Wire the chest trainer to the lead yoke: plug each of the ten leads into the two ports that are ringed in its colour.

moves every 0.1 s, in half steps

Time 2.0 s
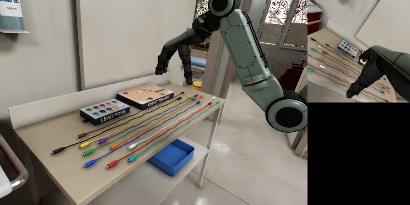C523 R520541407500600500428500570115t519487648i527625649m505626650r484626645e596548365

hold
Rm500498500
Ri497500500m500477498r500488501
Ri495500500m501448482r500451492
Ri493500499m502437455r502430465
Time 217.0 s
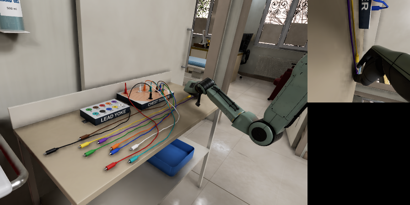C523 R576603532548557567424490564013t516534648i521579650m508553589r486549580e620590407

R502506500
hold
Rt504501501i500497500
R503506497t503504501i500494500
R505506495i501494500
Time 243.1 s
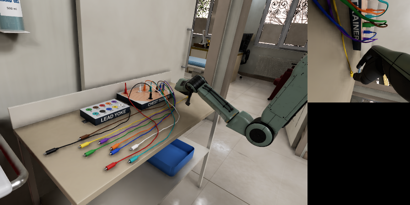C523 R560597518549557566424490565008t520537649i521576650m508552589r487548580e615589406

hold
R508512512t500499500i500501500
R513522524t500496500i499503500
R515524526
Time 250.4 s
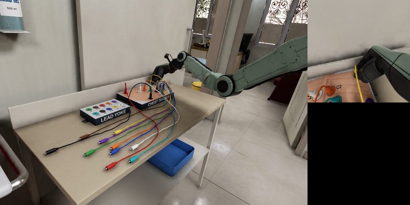C523 R504589541446582480468502595000t518542649i523567650m508554576r486552567e593559453

R500510498
R500510498
Rt502519494
hold
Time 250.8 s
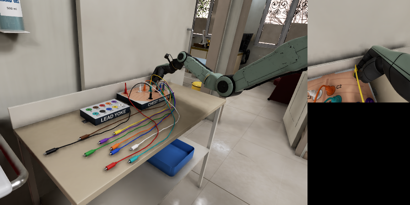C523 R504589541446582481468502595000t518542648i522567650m508554576r486552567e593559453

R498512498
hold
hold
hold
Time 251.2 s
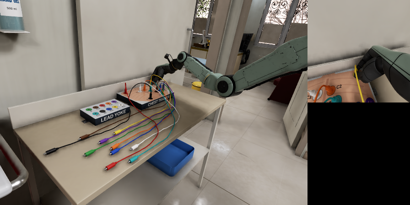C523 R504589541446582481468502595000t518542648i522566650m508554576r486552567e593559453

R501512496
R501514496
hold
hold
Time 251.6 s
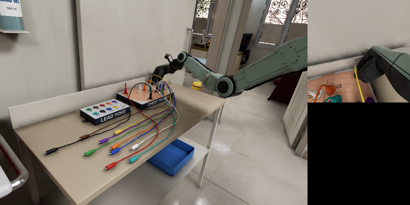C523 R504590541446582481468501595000t518542649i522566650m508554576r486552567e593559453

hold
R498516498
hold
hold
hold
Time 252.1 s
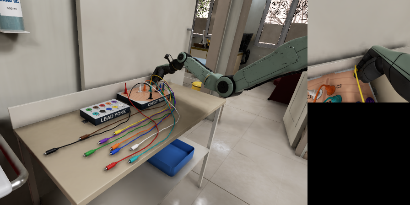C523 R504590541446582481468501595000t518542649i522566650m508554576r486552567e593559453

R501508496t501510497i502491497
R500502498t499500500i500499500
R498500498t500499500i500501500
R498500498500496500500
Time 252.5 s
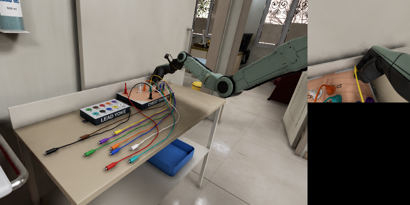C523 R504590541446582480468502595001t517540649i522568651m508554576r486552567e593560453

R498502500500482500500t501500500i500501500
R497500503502470500500t501499500
R495500505502464502500t500497500i499502500
R495500503502464502500i499502499
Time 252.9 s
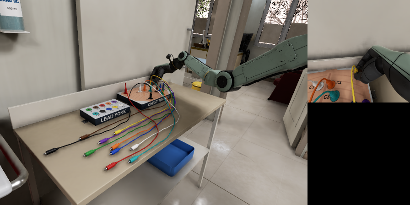C523 R504590541451582471450501587004t518539649i522569651m508554576r486552567e593553459

R498498502502478500500
Rt501501500i500502500m500500502r500498503
Rm500501505r500497507
Rt502502500m500499506r500497508
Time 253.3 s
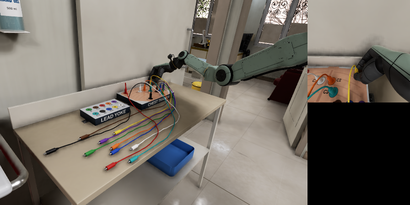C523 R503590541454582467442500581006t518538649i521571650m508554577r487550569e592549462

R500500500t502503500i500498500m499498512r500499509
R500500498t501506500i500495500
Ri500495500
R498500498t500501500i500498500
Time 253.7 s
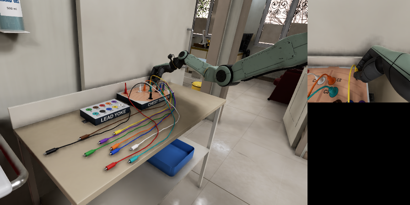C523 R504590541453582467442500582000t519542649i521570651m508552589r487549579e592549462

Rt501509497i502489496m500501499r500500499
Rt502519493i503480492m500500496r500500496
Rt503526490i505475489
R500502500t503525490m500500496r500500496
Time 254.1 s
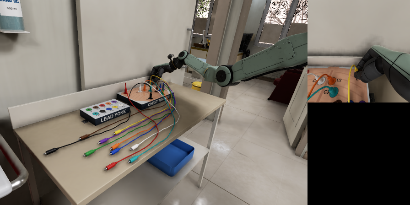C523 R503590540453582467442500582000t519543649i522568650m508552586r487549576e592549462

R500504500i505475489m501500496r500500497
Rr500500497
R500504500m500500496r500501497
hold
